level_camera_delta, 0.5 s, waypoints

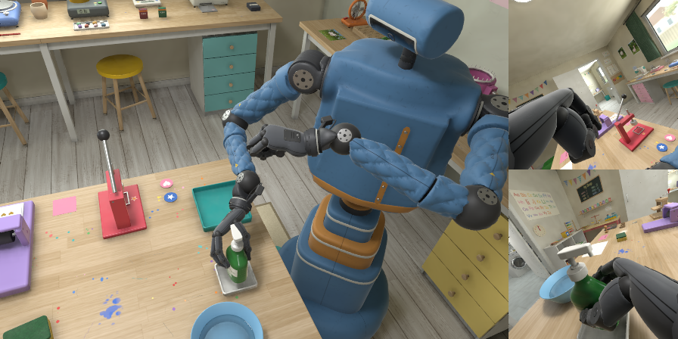R 2 849 574, 34 54 -77, -91 0 -41, 43, tips 17 16 124, 26 75 125, 6 75 125, -15 74 121. L 34 587 704, -60 79 16, 80 60 5, 0, tips 24 -44 80, 24 -48 124, 6 -44 75, -13 -40 67. Camera 938, 4 67 74, 100 -6 0

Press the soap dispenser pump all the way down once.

R498524500499500501486t504538489i498479495m500487496r500494499 L501499499t500500500i500500500m500500500r500500500
